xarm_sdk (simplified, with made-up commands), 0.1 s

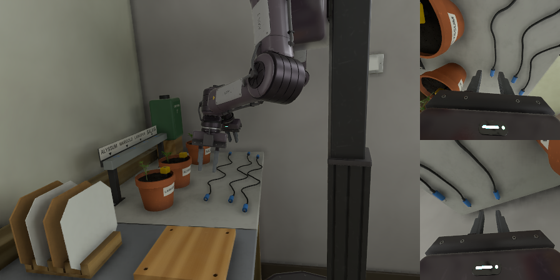R 399 -284 884, 3 -51 -86, 100 -2 5, 25. L 305 166 891, 8 21 -97, -94 -31 -15, 37. Base. Camera -110 897 1165, 47 -86 -21, -88 -46 -8
right.set_servo_cartesian([398.8, -283.8, 884.1, 176.5, 30.5, 86.8])
right.set_gripper_position(196)
left.set_servo_cartesian([305.3, 166.3, 891.2, -171.3, 10.1, -70.0])
left.set_gripper_position(285)
base.move(0.0, 0.0, 0.0)

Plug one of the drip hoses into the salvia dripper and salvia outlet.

right.set_servo_cartesian([412.2, -285.9, 887.3, 177.4, 31.8, 90.3])
left.set_servo_cartesian([302.3, 183.6, 888.6, -172.0, 13.7, -77.7])
base.move(-0.1, -0.1, 0.0)
